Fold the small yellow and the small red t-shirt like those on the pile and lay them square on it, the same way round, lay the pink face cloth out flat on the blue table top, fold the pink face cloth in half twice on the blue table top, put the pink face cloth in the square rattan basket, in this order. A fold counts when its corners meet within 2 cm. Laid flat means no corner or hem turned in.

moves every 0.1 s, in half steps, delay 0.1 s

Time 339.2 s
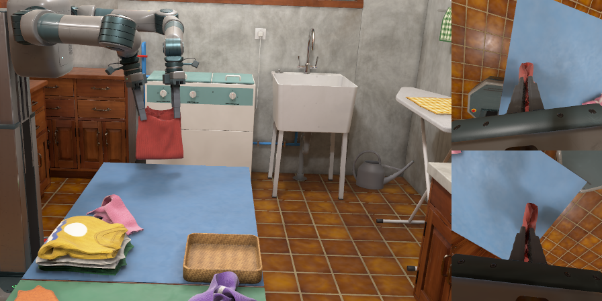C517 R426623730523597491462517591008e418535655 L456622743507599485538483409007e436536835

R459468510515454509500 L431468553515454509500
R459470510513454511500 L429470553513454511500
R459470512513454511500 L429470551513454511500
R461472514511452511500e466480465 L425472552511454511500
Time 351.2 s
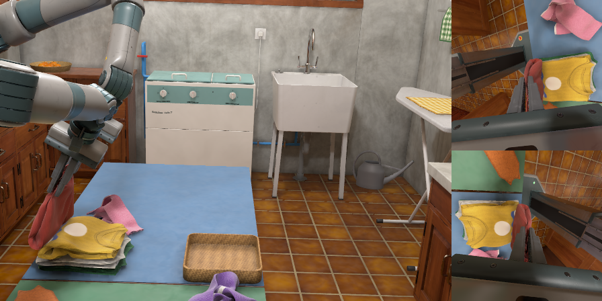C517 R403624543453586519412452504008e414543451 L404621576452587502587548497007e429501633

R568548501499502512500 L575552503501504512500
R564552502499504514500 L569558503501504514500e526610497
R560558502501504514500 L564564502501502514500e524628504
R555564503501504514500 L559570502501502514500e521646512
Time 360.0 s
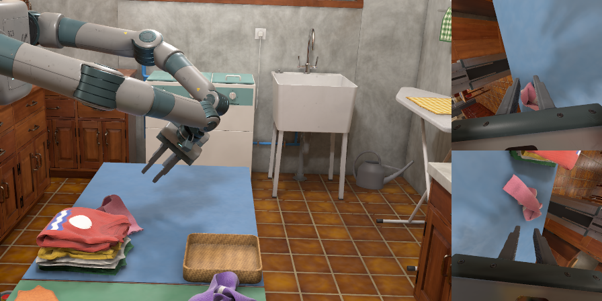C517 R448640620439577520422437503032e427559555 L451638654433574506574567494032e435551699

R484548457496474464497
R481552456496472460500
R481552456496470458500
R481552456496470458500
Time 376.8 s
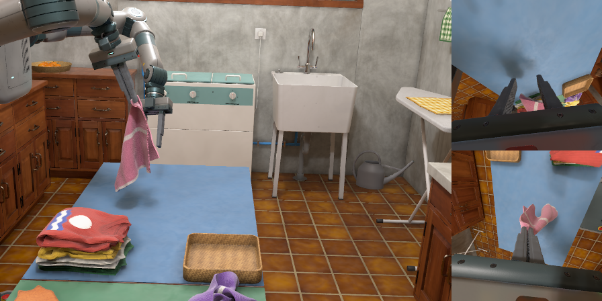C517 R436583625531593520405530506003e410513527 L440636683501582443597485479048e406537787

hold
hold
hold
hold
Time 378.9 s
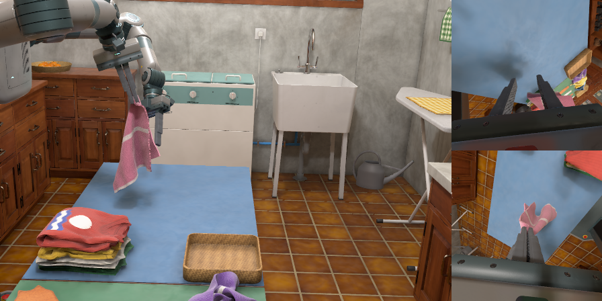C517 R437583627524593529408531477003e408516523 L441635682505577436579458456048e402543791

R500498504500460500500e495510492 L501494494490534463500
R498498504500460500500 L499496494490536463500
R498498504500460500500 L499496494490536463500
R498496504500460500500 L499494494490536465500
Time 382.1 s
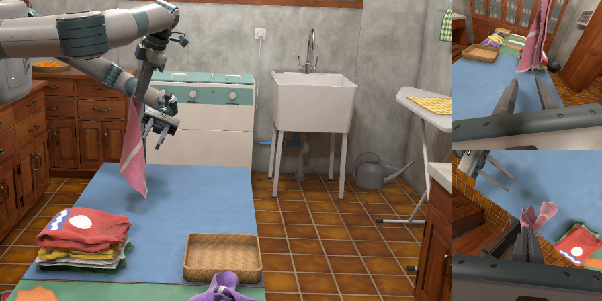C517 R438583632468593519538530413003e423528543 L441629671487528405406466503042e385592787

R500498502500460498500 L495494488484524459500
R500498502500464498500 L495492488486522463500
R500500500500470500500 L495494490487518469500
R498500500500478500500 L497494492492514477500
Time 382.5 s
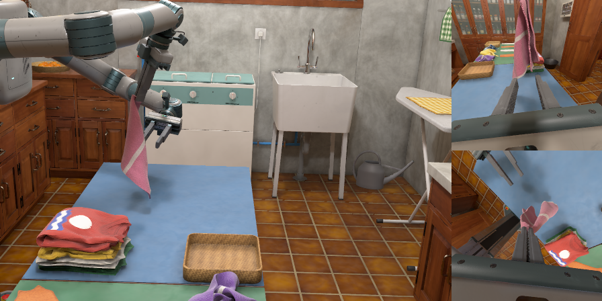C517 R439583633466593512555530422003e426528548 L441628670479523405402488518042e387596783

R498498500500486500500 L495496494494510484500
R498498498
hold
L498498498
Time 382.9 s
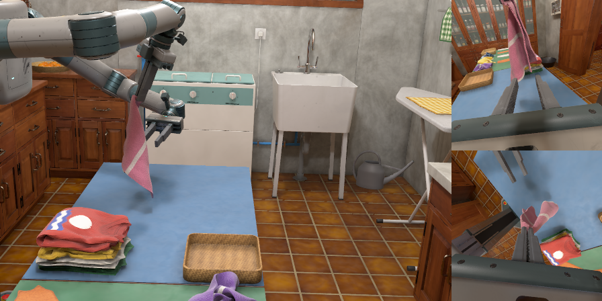C517 R439583633464593508562530428003e427529550 L441628669476521405403499525042e388598780

R498498498500498500500
hold
hold
hold
hold
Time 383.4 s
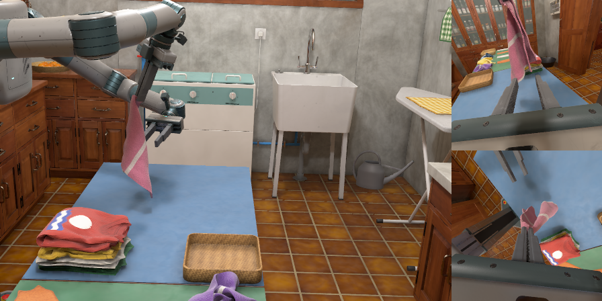C517 R439583633464593508563530429003e427529551 L441628669475521405403500525042e388598780

hold
hold
hold
hold
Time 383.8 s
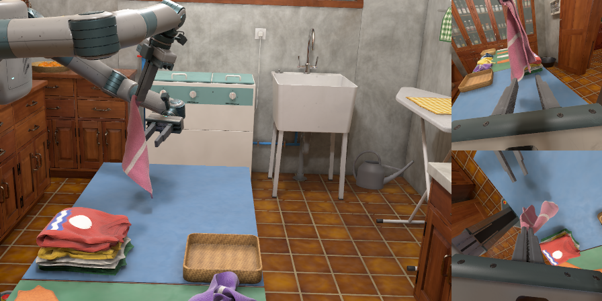C517 R439583633464593508563530429003e427529551 L441628669475521405403500525042e388598780

hold
hold
hold
L496496496500496500497
L489494491502492502500
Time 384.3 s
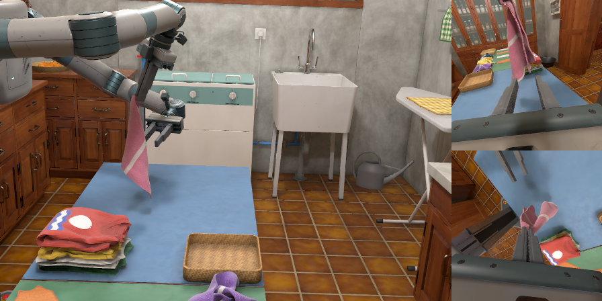C517 R439583633464593508563530429003e427529551 L441628669475521405403500525042e388598780

L480490484504484504500
L472484477509476505497
L463480472511466505500
L457474468513460507500
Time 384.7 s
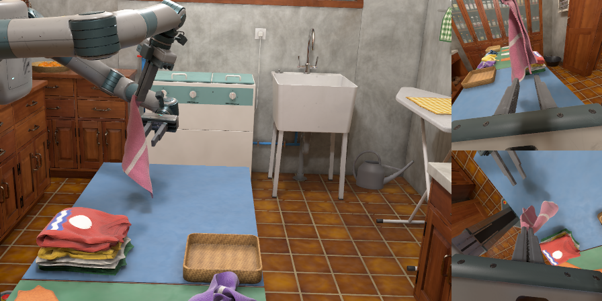C517 R439583633464593508563530429003e427529551 L438626666484524404401497516036e385597783

L452474465513456507500
L452472467513456507496
L461474472509464505500
L470476479507472505500
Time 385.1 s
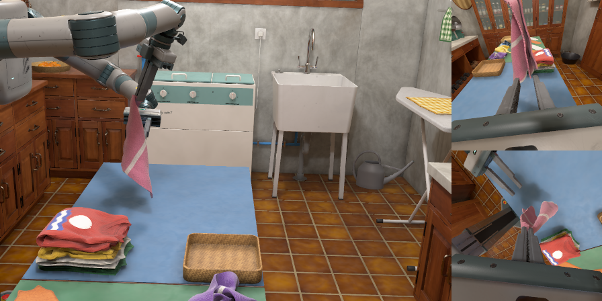C517 R439583633464593508563530429003e427529551 L431624661505531405400493493032e379591792

L476480484504480504500
L479488488504484504500
L481490488504484504500
L476486484502486504500e512482503
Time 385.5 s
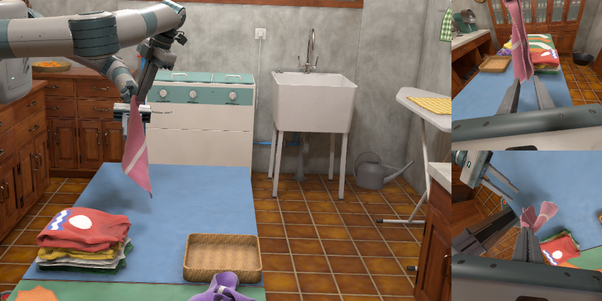C517 R439583633464593508563530429003e427529551 L428621659515534407402492481032e381582796

L470482477502484504500e489526495
L471482475504480504500e469564487
L476484476506476503500e458586478
L489490473506476503500e471586467
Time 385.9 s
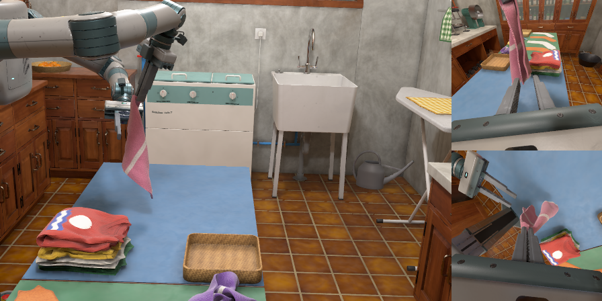C517 R439583633464593508563530429003e427529551 L423619656522537410404490472032e380583796

L502502462504482502500e491578455
L510508457e507562453
L510512459e514544458
L507510471
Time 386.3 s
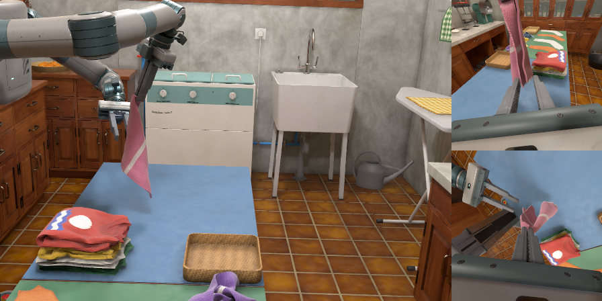C517 R439583633464593508563530429003e427529551 L424620650530539413407490464032e377596790

hold
hold
R496498500
hold
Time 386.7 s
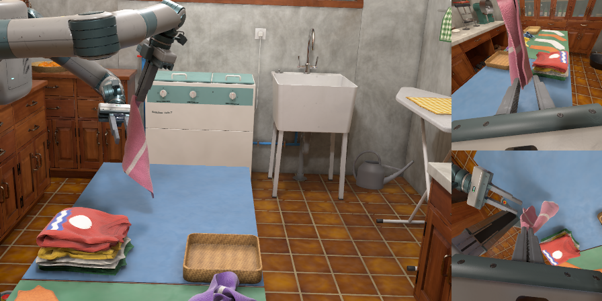C517 R439583633464593508563530429003e427529551 L424621648530539413408490463032e378599787

hold
hold
hold
hold
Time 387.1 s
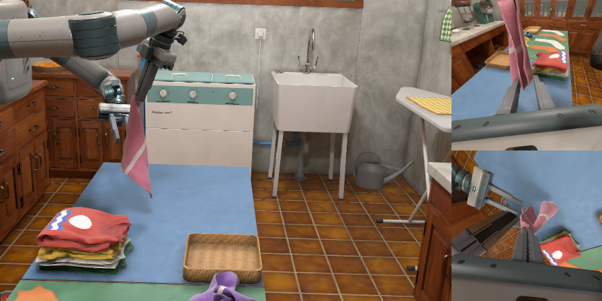C517 R439583633464593508563530429003e427529551 L424621648530539413408490463032e378599787

hold
hold
hold
hold
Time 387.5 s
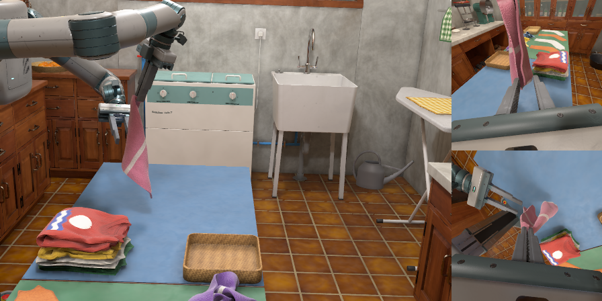C517 R439583633464593508563530429003e427529551 L424621648530539413408490463032e378599787

hold
hold
hold
hold
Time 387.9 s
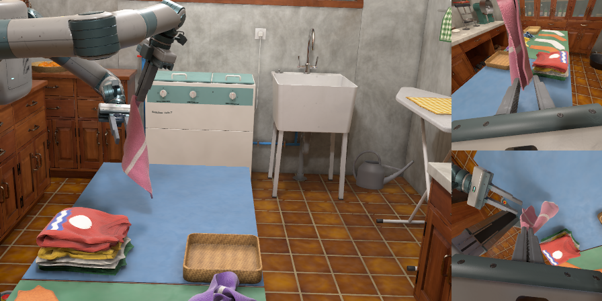C517 R439583633464593508563530429003e427529551 L424621648530539413408490463032e378599787

hold
hold
hold
hold
L495498494
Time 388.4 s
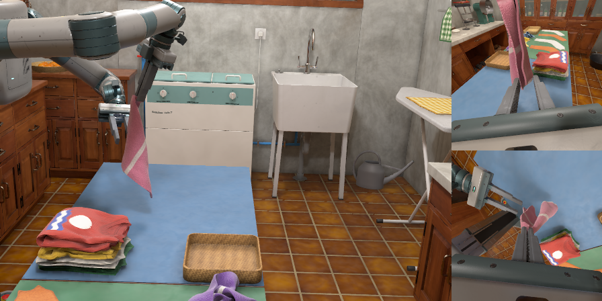C517 R439583633464593508563530429003e427529551 L424621648530539413408490463032e378599787

L493500489
L492504479
L493508473
L499510470
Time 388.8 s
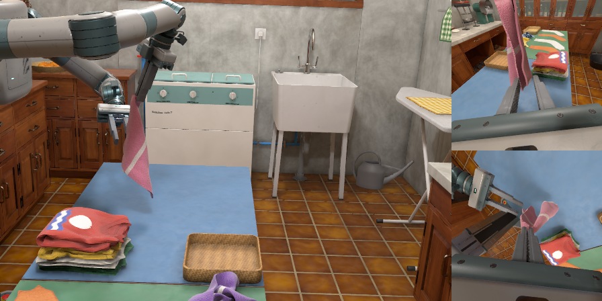C517 R439583633464593508563530429003e427529551 L424621646530539413408490463032e378601786

L503510468
L507510471
L506508477500500500489
L507506487
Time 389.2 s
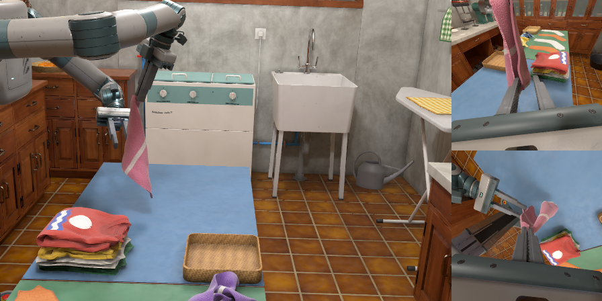C517 R439583633464593508563530429003e427529551 L425623641530539413408490463032e380605781

L507504493500500500492
L508500497
L506500499500500500487
L504498502
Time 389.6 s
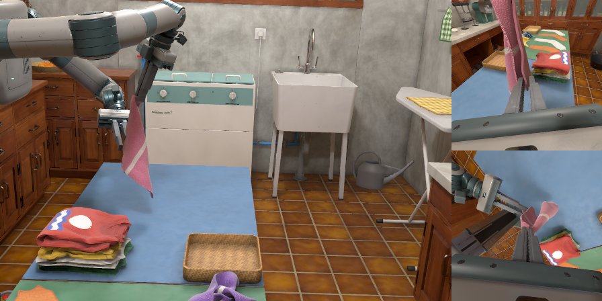C517 R439583633464593508563530429003e427529551 L426624640530539413408490463003e381606779

L504500502
hold
hold
L498498500
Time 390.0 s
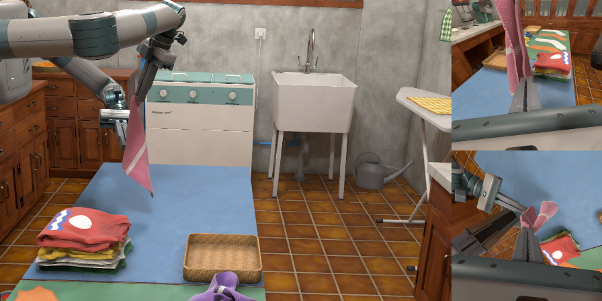C517 R439583633464593508563530429003e427529551 L427624640530539413408490463003e381605779

hold
hold
hold
hold
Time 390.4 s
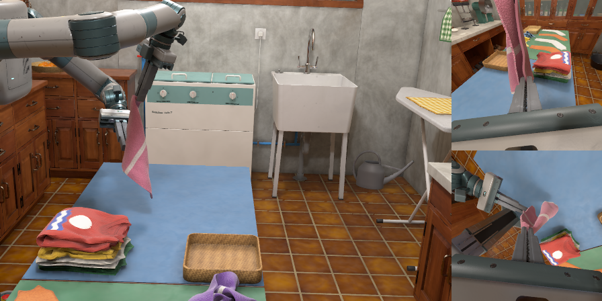C517 R439583633464593508563530429003e427529551 L427624640530539413408490463003e381605780

hold
R496498498500504498500 L498498500502500500500
R496500498500508498500 L496496504504502500500
R494500499498518496500e493492487 L495492513508504499500e521468512
R490502497498528496500 L496490519512506499500
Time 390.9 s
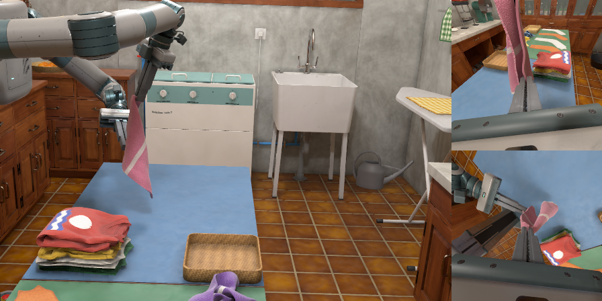C517 R439583633465593509561530427003e427529550 L427624641530540413407490463003e382605780

R488502497497536494500 L495488527516508500500
R485504495495544492500 L495486531518512500500
R485504495495548492500 L493484533520512502500
R487504495495550492500 L493484535520512502500
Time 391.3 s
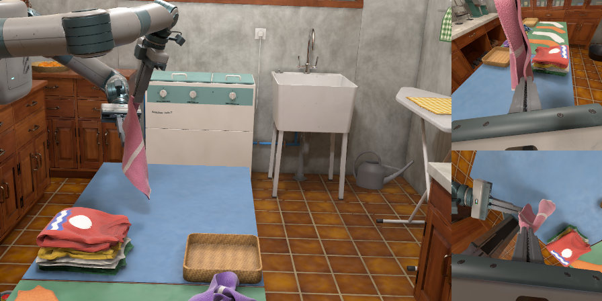C517 R437584633469594512549527417003e425527546 L426622644527546415406492466003e386598783

R487504495495552492500e481484468 L493484535522512502500
R485504495495552492500 L494482537522514500500
R485504495495552492500 L494482537522514500500e534428517
R485502495495552492500 L494482537522514500500e532428515
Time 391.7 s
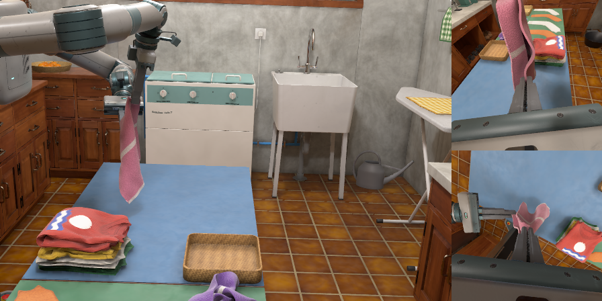C517 R436585632479596517523522405003e422525541 L426620651521557420404496472003e391587786

R485502493495550492500 L494484537522512502500
R485502493495550492500 L494482537522512502500
R487504493495550492500 L494484537522512502500
R487504493495552492500 L493482535520514500500
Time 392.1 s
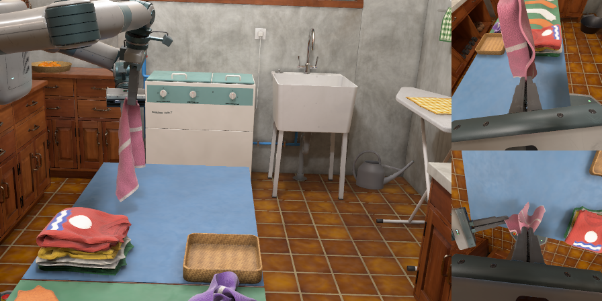C517 R434586631488597519497519402003e419522537 L425617657515566426402498478003e395577788

R487504493495552492500 L493482533520514500500
R485504493495552492500 L493480531520512502500
R483506494496550498500e492478497 L493480529522510504500
R483508494496550504500e496486502 L493480529523510506500
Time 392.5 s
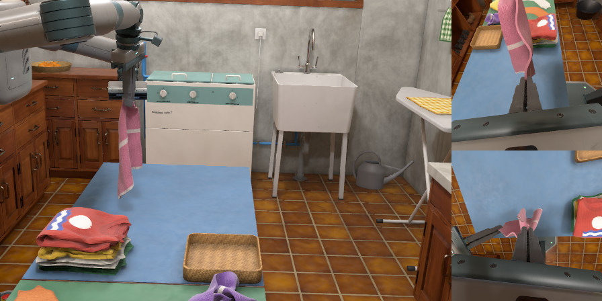C517 R432587630497598518470517406003e417520535 L425615662510574433401500485003e397570790

R483510494495550509500 L490480525523508508500
R483512496495550513500 L492478525523508508500
R481512496495550513500 L492478523523508508500e532452483
R479514496497550514500 L492476523523508506500
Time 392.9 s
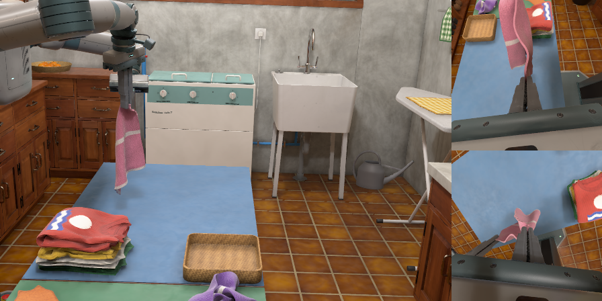C517 R430589629498599516446512417003e416517535 L424612666505581442401498489003e402563788

R479514496497550512500 L490476523523508506500
R479514496497550514500 L488476521523508508500
R482512498497550514500 L490476521523508508500
R482512498495550515500 L490476523523508508500
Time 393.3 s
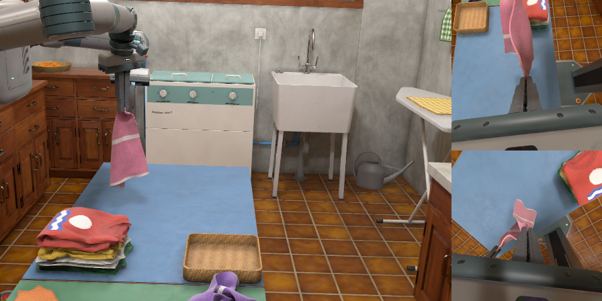C517 R427591629495599516425506435003e417518535 L423608670499588452400495492003e406556785

R482514498495550515500e500496500 L492476523523508508500
R480514498495550515500 L490476523523508508500
R480512498497550514500 L490476523523508508500
R480512498497550514500 L490474523523508508500
